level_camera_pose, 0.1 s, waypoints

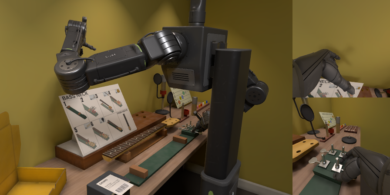R 318 537 1358, -51 78 36, 56 -2 83, 22, tips 13 15 105, 13 63 106, 6 37 62, -9 34 55, -18 33 50. L -293 56 1134, 41 46 79, 91 -23 -35, 61, tips 13 10 103, 13 -89 104, 5 -38 68, -9 -33 66, -18 -32 67. Base. Camera 525, 1 24 97, 100 -3 0
R580634589449578536556498583022t500500500i500500500m500500500r500500500l500500500 L427514534541546579591477465061t500500500i500500500m500500500r500500500l500500500 B500500500

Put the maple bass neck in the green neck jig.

R580634589448578535555499583022i501500500 Lm501501495r501500492l500499485
